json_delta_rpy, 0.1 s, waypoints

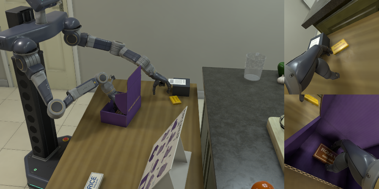R 524 -7 18, 0 0 -100, 100 4 0, 53, tips 15 12 125, 24 80 125, 6 80 125, -10 43 56, -22 42 51. L 680 246 52, 2 -3 -100, -80 -59 0, 76, tips 15 -1 124, 24 -92 125, 6 -92 126, -10 -41 66, -21 -39 59. Base. Camera 1214 -1364 1008, -33 80 -50, 92 38 0

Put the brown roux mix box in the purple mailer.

{"right": {"position": {"x": -0.1, "y": -0.2, "z": 0.5}, "rotation": {"roll": 0.1, "pitch": -0.1, "yaw": -0.5}, "grip": 0.59, "thumb": {"thumb_x": 0.0, "thumb_y": -3.1, "thumb_z": 0.0}, "index": {"index_x": 0.1, "index_y": 2.9, "index_z": 0.1}, "middle": {"middle_x": 0.0, "middle_y": 3.3, "middle_z": 0.2}, "ring": {"ring_x": -0.1, "ring_y": 0.2, "ring_z": -0.1}, "little": {"little_x": 0.6, "little_y": -0.4, "little_z": 0.0}}, "left": {"position": {"x": 0.0, "y": 0.2, "z": -0.2}, "rotation": {"roll": -0.2, "pitch": 0.2, "yaw": -0.1}, "thumb": {"thumb_x": 0.1, "thumb_y": 0.3, "thumb_z": -0.2}, "index": {"index_x": 0.0, "index_y": -0.2, "index_z": 0.0}, "middle": {"middle_x": 0.0, "middle_y": -0.2, "middle_z": 0.0}, "ring": {"ring_x": 0.5, "ring_y": 0.8, "ring_z": 0.4}, "little": {"little_x": -0.1, "little_y": 0.0, "little_z": -1.3}}, "base": {"forward": -0.2, "left": 0.4, "turn_left": 0.0}}
